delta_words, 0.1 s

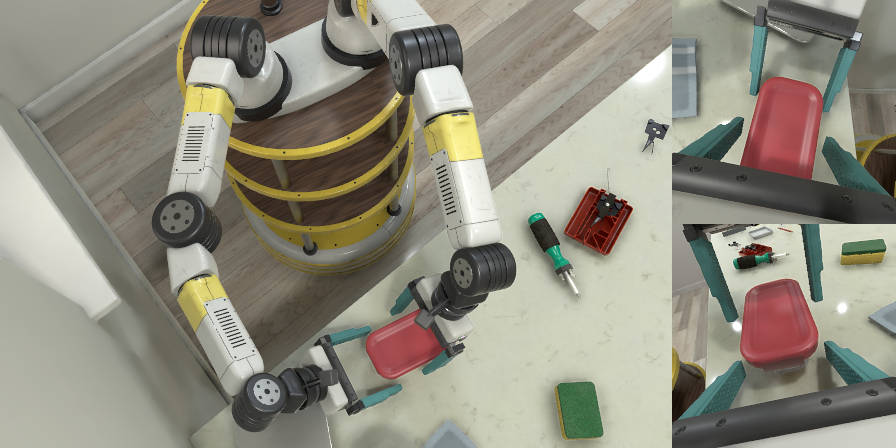R -37 1227 239, 72 59 36, 44 0 -90, 110. L 30 1187 270, -39 90 -19, -44 0 90, 110. Camera 1257, -9 92 39, 100 9 0

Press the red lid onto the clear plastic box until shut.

R left 14 up 24 near 8 tipnear 1 tipleft 2 L right 11 up 32 away 6 tipaway 0
